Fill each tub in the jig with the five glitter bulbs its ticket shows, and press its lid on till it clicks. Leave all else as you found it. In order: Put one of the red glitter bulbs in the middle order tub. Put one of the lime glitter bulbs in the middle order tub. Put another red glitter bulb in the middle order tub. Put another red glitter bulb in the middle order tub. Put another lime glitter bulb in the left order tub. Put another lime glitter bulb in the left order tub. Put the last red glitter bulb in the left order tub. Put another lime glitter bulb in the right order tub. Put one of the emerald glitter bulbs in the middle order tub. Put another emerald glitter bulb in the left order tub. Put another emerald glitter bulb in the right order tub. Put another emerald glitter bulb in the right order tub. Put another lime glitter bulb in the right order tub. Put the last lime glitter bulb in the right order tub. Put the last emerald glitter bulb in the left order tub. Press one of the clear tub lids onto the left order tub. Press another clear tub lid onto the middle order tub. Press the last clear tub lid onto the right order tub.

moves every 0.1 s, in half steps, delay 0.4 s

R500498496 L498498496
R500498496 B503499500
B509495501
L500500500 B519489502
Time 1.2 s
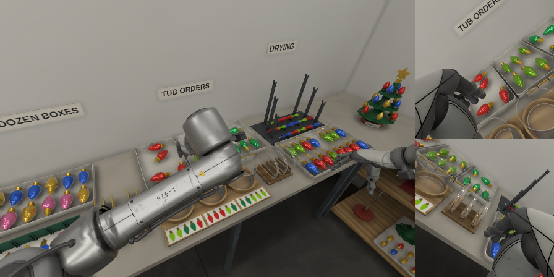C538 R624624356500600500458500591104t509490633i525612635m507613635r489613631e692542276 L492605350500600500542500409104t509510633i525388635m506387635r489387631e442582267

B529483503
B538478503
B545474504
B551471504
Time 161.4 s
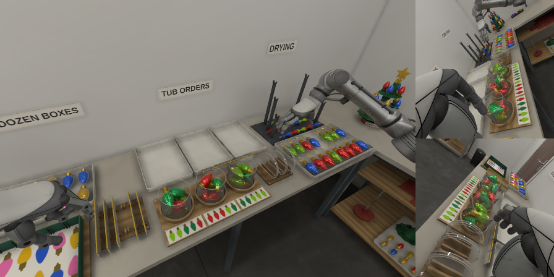C538 R598620418500600500407500463104t506462617i525642612m506640614r488638612e676597371 L435592296511598513435517426027t514479634i517419636m507453580r489456571e452560198

R512504502476524510500t501508507i500490509m500490509r500489510
R514506504470530511500t500507507i500495505m500494505r500495505
R518508504462534515500t500503503i500495505m500495505r500495504
R520508504458538517500t500502503i500496504m500497503
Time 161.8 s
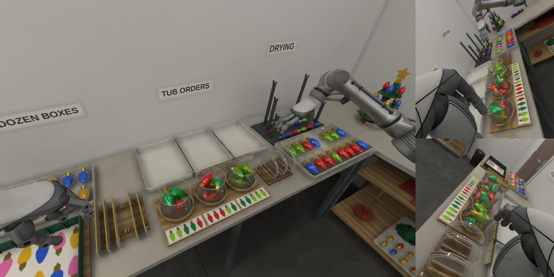C538 R598620418499600498406499465104t506461615i525642612m507642613r488642609e676597371 L435592296511598513435517426027t514479634i517419636m507453580r489456571e452560198

R520510504456542517500t500502501i500498501m500499500
R520508504456542517500t500507504i500496501m500498500
R520510502454542517500t500499499i500499500m500499500
R522510500456540517500t499502501i500497502m500498502
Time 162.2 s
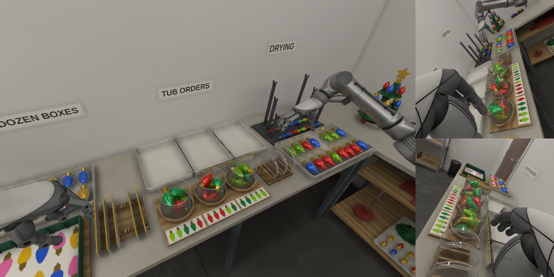C538 R600621419489597478402486485104t506469623i525634621m506633622r488633618e679600369 L435592296512598513435517426027t514479634i517419636m507453580r489456571e452560198

R522512500456540517500t499504502i500496503m500497502
R520514500456542519500t499508504i500494503m500497501
R520516500456542519500t500497498i500502499m500501500
R518520498456540517500
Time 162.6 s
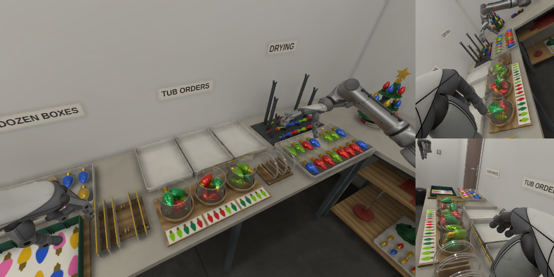C538 R603622419468584455405475521104t507474626i525629623m506630623r488631620e686606365 L435592296512598513435517426027t514479634i517419636m507453580r489456571e452560198

R516528496454540517500t499493496
R514536496456542517500
R512544496460538517500
R508546496464534515500
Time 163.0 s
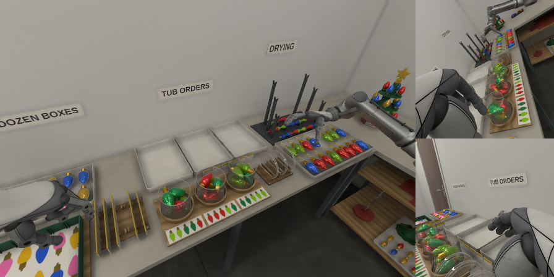C538 R606624419444562445420476555104t507478628i525625626m506628625r488631620e696612358 L435592296512598513435517426027t514479634i517419636m507453580r489456571e452560198

R504540496470526511500
R502530496480518508500
R500516496490510504500
hold
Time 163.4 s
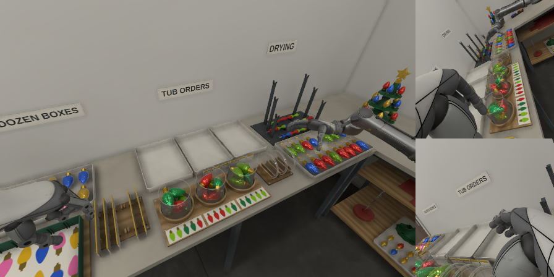C538 R608630419422537449442489581104t507472625i525629624m506630624r488631620e706617349 L435592296512598513435517426027t514479634i517419636m507453580r489456571e452560198

hold
hold
hold
R500496498
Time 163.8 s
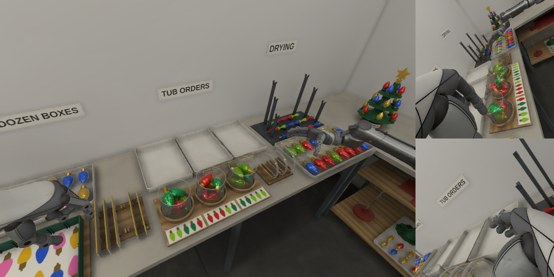C538 R608637419414524456454500589104t507472625i525629623m506630624r488631620e710620344 L435592296511598513435517426027t514479634i517419636m507453580r489456571e452560198

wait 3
R482512488
R462528479e488514504
R445544469e482520508
R437550467
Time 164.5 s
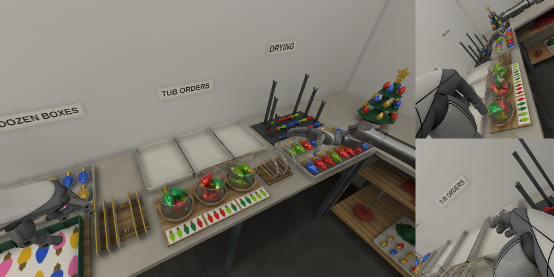C538 R608636419413524456455500589104t507472625i525629623m506630624r488631620e710619344 L435592296511598513435517426027t514479634i517419636m507453580r489456571e452560198

R443552469
R454546475
R470538481
R482530488
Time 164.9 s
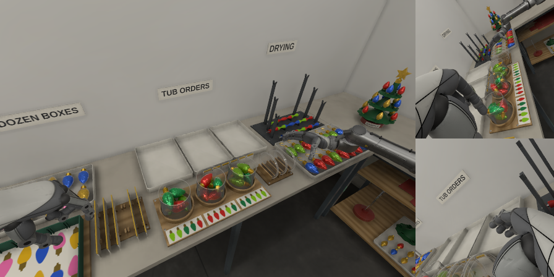C538 R601642415414524456454500589104t507472625i525629623m506630624r488631620e708622345 L435592296511598513435517426027t514479634i517419636m507453580r489456571e452559198

R492516494
hold
hold
hold
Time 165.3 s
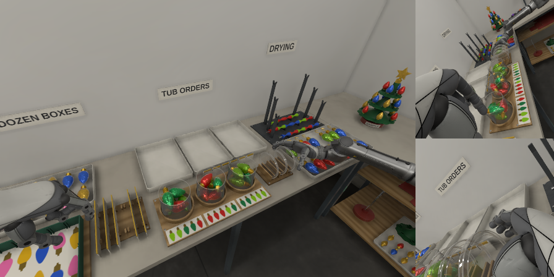C538 R591652410414524456454500589104t507472625i525629623m506630624r488631620e704628345 L435592296511598513435517426027t514479634i517419636m507453580r489456571e452559198

Rt501504502i500497503m500496503r500496503
Rt501508502i500494505m500493505r500493505
Rt501511504i500490507m500490507r500490507
Rt501511505i500489507m500489507r500489507
Rt501510506i500488507m500488507r500489507
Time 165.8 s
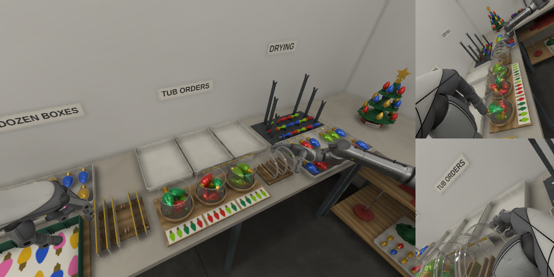C538 R590654410413524456455500589104t507472625i525629623m506630624r488631620e704629345 L435592296511598513435517426027t514479634i517419636m507453580r489456571e452559198

Rt500504502i500498500m500500499r500495503
Rt500505501i499494501m500502498
Rt500513502i498491502m500502497
Rt500513503i499492503m500498500r500497501
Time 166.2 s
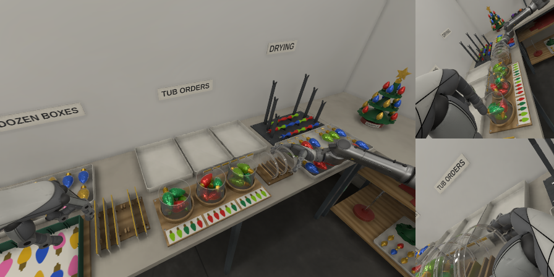C538 R590654410413524456455500589104t508481628i525622630m506620631r488621627e704629345 L435592296511598513435517426027t514479634i517419636m507453580r489456571e452559198

Rt500514503i499489504m500494502r500496501
Rt499511502i499488505r501495501
Rt499511502r501495501
Rt499511502m500497501
